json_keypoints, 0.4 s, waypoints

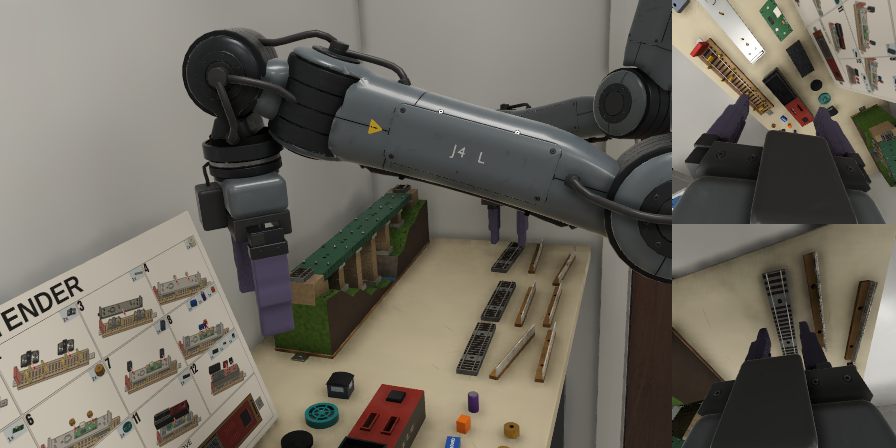R 308 -511 46, 1 0 -100, -98 21 0, 43. L 489 262 265, 0 0 -100, 57 -82 0, 94. Base. Camera 237 781 516, 30 -90 -31, -95 -29 -9
{"right": {"points": [307.1, -511.2, 165.8, 338.5, -517.5, 45.9, 276.8, -504.5, 45.6]}, "left": {"points": [488.8, 261.4, 384.7, 521.7, 215.0, 264.7, 456.4, 308.4, 264.8]}, "base": [0.0, 0.0, 0.000]}

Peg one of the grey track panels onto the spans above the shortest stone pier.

{"right": {"points": [307.4, -511.7, 137.0, 338.5, -518.6, 17.1, 277.0, -504.9, 16.9]}, "left": {"points": [488.6, 261.1, 384.6, 521.5, 214.7, 264.6, 456.2, 308.1, 264.7]}}
